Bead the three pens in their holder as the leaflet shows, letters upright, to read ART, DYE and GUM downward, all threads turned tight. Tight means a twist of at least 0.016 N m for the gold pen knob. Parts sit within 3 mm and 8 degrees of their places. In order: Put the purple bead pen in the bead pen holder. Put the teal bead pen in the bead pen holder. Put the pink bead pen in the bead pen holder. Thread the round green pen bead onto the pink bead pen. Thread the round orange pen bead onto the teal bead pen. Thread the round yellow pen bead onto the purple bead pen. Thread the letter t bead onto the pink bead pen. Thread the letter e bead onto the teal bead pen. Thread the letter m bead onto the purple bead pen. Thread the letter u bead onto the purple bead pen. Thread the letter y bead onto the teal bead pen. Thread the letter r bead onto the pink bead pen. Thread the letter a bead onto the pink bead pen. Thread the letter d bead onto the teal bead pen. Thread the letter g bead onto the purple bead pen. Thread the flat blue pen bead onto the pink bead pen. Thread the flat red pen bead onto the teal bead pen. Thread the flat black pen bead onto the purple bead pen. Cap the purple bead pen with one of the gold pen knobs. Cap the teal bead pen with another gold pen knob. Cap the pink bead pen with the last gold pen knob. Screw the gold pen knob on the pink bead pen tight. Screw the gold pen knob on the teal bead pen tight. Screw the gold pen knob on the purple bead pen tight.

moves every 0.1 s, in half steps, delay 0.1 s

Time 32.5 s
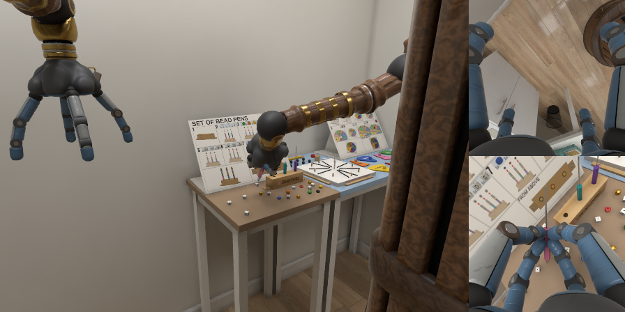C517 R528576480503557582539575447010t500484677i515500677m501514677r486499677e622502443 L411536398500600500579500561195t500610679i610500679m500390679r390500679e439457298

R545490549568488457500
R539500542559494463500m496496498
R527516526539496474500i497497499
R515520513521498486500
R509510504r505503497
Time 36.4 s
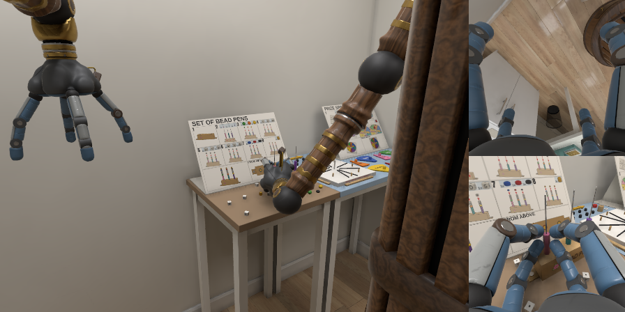C517 R539587493503501600569572497021t500479677i520500678m501520678r480499678e597502428 L411536398500600500579500561195t500610679i610500679m500390679r390500679e439457298

R501476463t500500501i500500501m500499501r501500501
R503462472498502500500t500501500i498500499m500497499r503500499e531498534
R504452491496502501500t500504498i493500497m500492496r508500496e532492548
R504446501496504501500t500500501i499500500m500498499r502500499e534490547
R506450501490508502500t500503499i496500498m500495498r505500498e533492543
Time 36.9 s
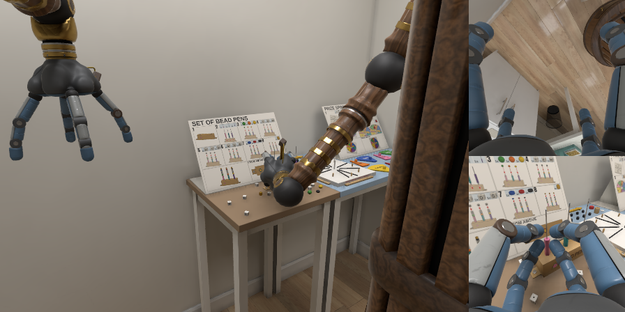C517 R538579487504504600569572494017t500481677i518500677m500517677r483500677e605502435 L411536398500600500579500561195t500610679i610500679m500390679r390500679e439456298

R510458498474518504500t500505497i492500496m500492496r508500496
R511464493458526504500t500499500i502500501m500503501r497500501
R513470493448530505500t500501500i499500500m500499500r500501500
R517476492439530505500t500503499i496500498m500496498r503500498
R521484493433524504500t500508497i490500495m500490495r510500495
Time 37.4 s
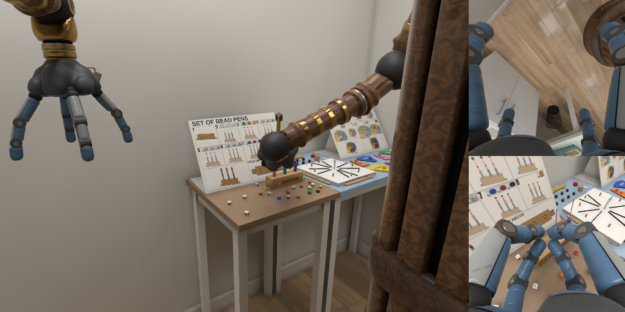C517 R541570486523539589561565456014t500482677i516500676m500515676r484500676e617500446 L411536398500600500579500561195t500610679i610500679m500390679r390500679e439457298

R521492495430516507500t500497502i505500503m500506503r495500503
R522500497432508515500e559488529
R522506497437502522500e567476545
R522510497439498527500r496500502e577470547
R521516495440498533500e586458557
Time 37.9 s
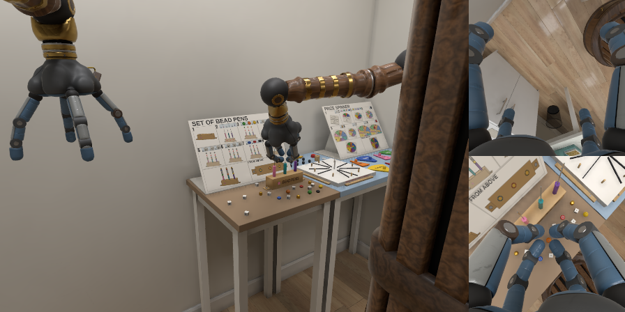C517 R546572482521586547551531420019t500480679i519500678m500519678r481500678e633497452 L411536398500600500579500561195t500610679i610500679m500390679r390500679e439457298

R523526494445500534500e585462543
R519552495454500530500
R514570497466502523500
R508568498482502513500
R504550499
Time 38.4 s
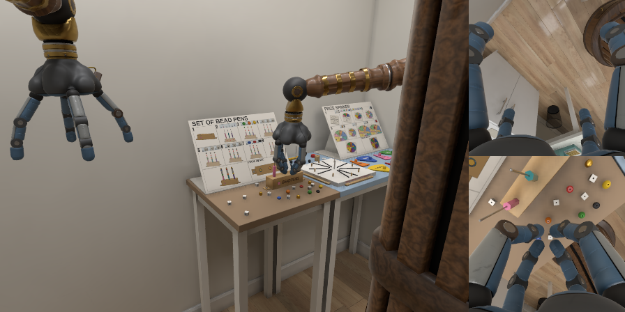C517 R550585480497600509546509412020t500480679i519500679m500520679r480500679e652492458 L411536398500600500579500561195t500610679i610500679m500390679r390500679e439457298

R501526498
R504506499
hold
hold
hold
